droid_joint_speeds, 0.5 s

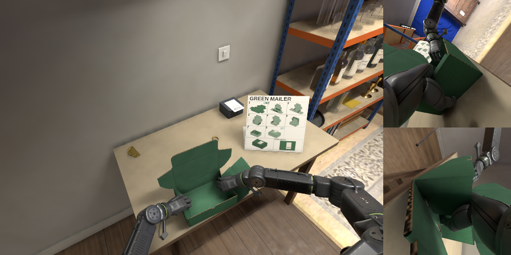R joints 39 44 -61 94 64 -30 -61, 564 -131 798, 62 0 -79, 7 100 5, 0, tips 12 32 104, 18 43 105, 4 41 104, -10 40 102, -23 39 91. L joints 51 37 -69 79 108 -43 -81, 553 78 808, 26 -26 -93, 3 97 -26, 29, tips 12 -20 104, 18 -61 105, 3 -61 105, -10 -60 102, -23 -63 91. Torso joints 713. Base. Camera 145 184 1672, 67 -30 -68, -47 -88 -8

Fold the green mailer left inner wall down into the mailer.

[0.00, 0.00, 0.00, 0.00, 0.00, 0.00, 0.00, 1.00, -0.002, -0.002, 0.002, 0.000, 0.000, -0.002, 0.000, 0.000, 0.000, 0.000, 0.000, 0.000, 0.000, 0.000, 0.000, 0.00, 0.00, 0.00, 0.00, 0.00, 0.00, 0.00, 0.65, -0.001, -0.004, 0.000, 0.000, 0.009, 0.000, -0.002, 0.007, 0.000, 0.000, 0.000, 0.000, 0.000, 0.000, 0.000, 0.000, 0.000, 0.000, 0.000]
